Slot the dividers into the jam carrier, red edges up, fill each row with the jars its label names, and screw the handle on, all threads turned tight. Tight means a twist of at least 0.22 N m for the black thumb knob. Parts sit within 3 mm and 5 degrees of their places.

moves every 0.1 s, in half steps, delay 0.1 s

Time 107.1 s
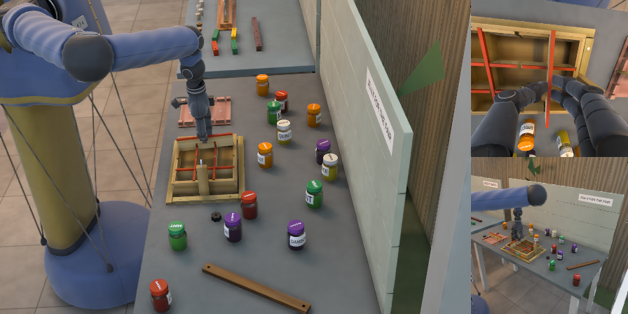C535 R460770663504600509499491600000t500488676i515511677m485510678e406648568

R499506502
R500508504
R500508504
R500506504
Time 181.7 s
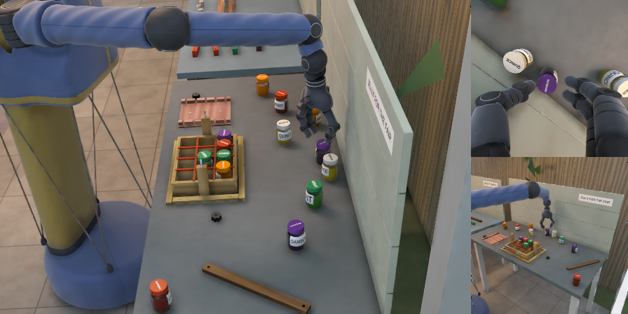C535 R555766650508600500438505578052t500462677i515537678m485536678e449653614

R504498502
hold
hold
hold
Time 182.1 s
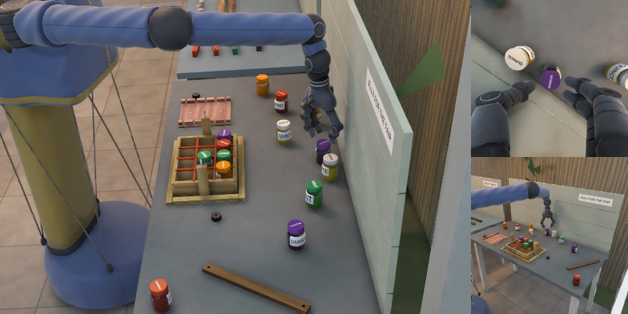C535 R557766650509600499440506580052t500462677i515537678m485536678e450653616

R501510503
R501522503
R501530503
R499530502t500504500i500496500m500496500
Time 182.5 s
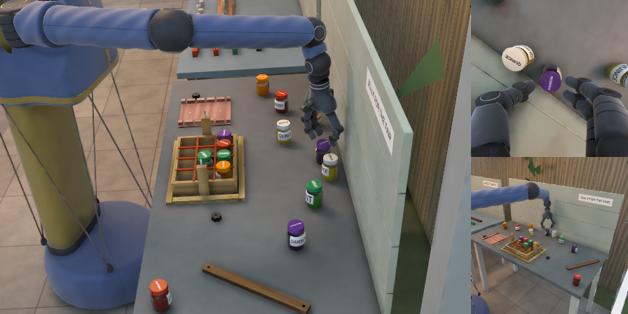C535 R557769650509600499440506580052t500462677i515537678m485536678e450655616

R496524503t500505500i500495500
R496516503t500505500m500496500
Rt500501500i500499500m500500501
Rt500504499i500497500m500497500
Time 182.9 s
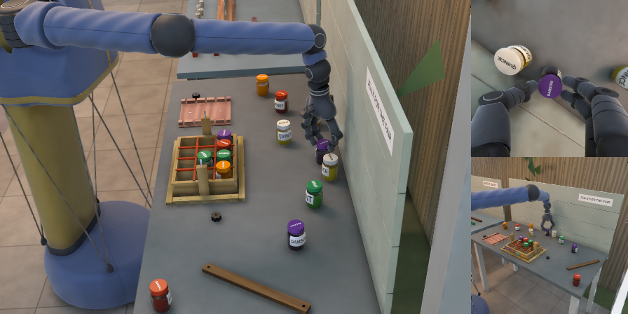C535 R557774650509600499440506580043t500467676i515532678m485532678e451658616

Rt500503500m500497500
Rt500504500i500495500m500495500
Rt500499500i500495500m500495500
Rt500502500i500498500m500498500
Rt500508498i500496499m500496499
Rt500514496i500493498m500493498
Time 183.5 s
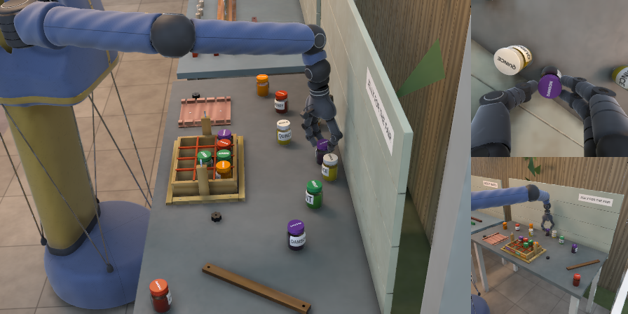C535 R557774650509600499440506579039t500468677i515529678m485529678e451658616

Rt500514496i500491497m500491497
Rt500514496i500489497m500489497
hold
hold
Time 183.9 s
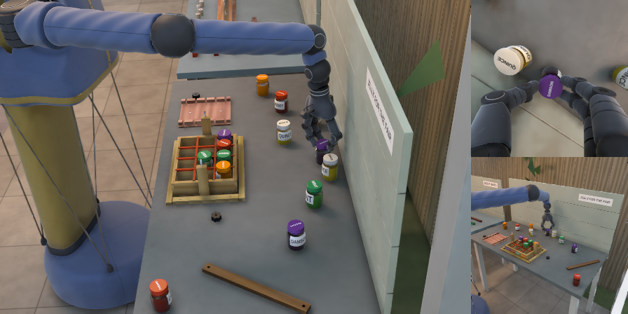C535 R557774650509600499440506580035t500471676i515529678m485529678e451658616

R496482503500494500500
R492464503500488500500
R475444506500478500500e485454484
R456436510500470500500
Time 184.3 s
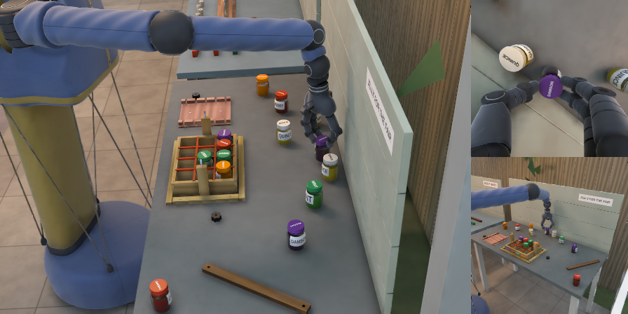C535 R556769650509600500435506575035t500471676i515529678m485529678e450656615

R440438516500464500500
R426450521500462500500
R419460522499462502500
R417466521501462503500
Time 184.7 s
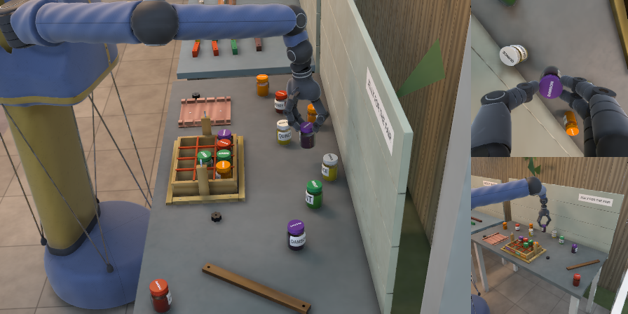C535 R542757653509600502417507555035t500471676i515529678m485529678e442644605

R416472523501462503500e456468457
R414476524501464503500e457470460
R413478525501464503500e458474463
R414482524501462503500e459478465
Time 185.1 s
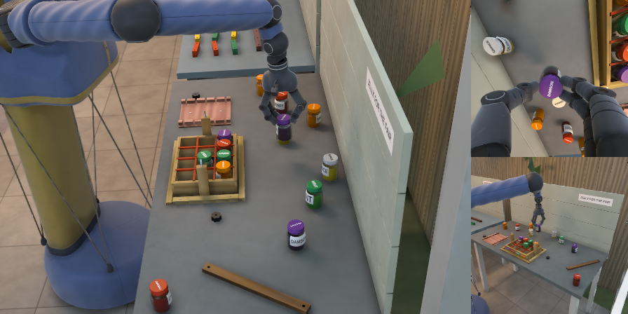C535 R524752657508600504405506530035t500471676i515529678m485529678e432637595

R412484523501462503500e461484466
R411486524501462503500e462484469
R411486524501462503500e464484472
R412488523501462503500e465484475
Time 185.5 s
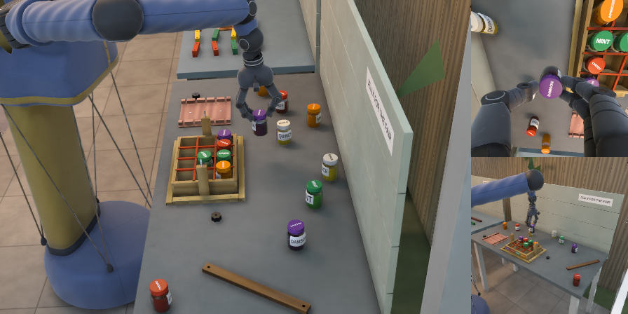C535 R505749661506600506400506501035t500471676i515529678m485529678e423632587

R413490525501464503500e467486476
R413490525500464500500e466488478
R411490524500462500500e466488478
R412492523501462503500e470492479
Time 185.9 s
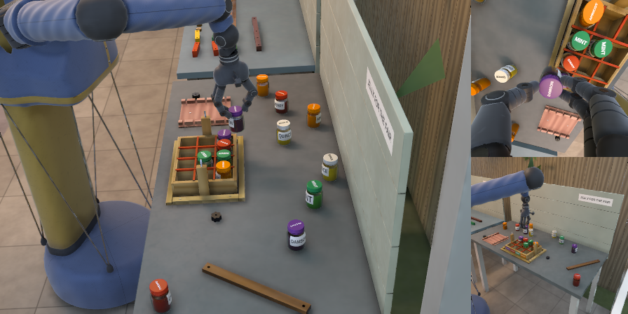C535 R485747666504600507404506474035t500471676i515529678m485529678e415628582

R414494524501462503500e475492484
R416500523499464502500e478494485
R429506520499470502500e486500491
R447512515501476503500e489506490
